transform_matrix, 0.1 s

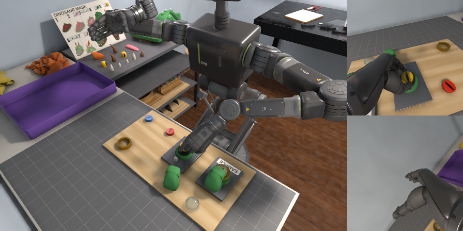R 511 -154 435, 77 63 -11, 63 -77 -1, 96, tips 15 -12 123, 21 106 124, 4 106 125, -13 107 122, -28 104 102. L 482 154 65, 2 -50 -87, -100 -6 1, 17, tips 15 -24 124, 15 -69 125, 6 -45 63, -10 -43 56, -22 -42 51. Base. Camera 934 515 733, -55 -50 -67, -66 75 -2
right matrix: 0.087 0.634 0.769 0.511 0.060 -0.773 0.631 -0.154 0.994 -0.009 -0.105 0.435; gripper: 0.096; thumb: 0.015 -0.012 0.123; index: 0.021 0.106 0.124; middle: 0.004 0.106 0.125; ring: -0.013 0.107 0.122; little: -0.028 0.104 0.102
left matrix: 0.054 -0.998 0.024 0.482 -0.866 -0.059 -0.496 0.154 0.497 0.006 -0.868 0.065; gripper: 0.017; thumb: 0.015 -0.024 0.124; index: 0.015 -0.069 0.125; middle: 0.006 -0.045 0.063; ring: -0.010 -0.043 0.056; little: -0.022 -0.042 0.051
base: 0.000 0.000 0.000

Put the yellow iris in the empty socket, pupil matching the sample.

right matrix: 0.086 0.634 0.769 0.511 0.060 -0.774 0.631 -0.154 0.995 -0.008 -0.104 0.435
left matrix: 0.053 -0.998 0.025 0.481 -0.866 -0.059 -0.496 0.153 0.497 0.005 -0.868 0.062; gripper: 0.002; thumb: 0.016 -0.036 0.122; index: 0.017 -0.056 0.122; ring: -0.010 -0.042 0.057; little: -0.021 -0.042 0.051
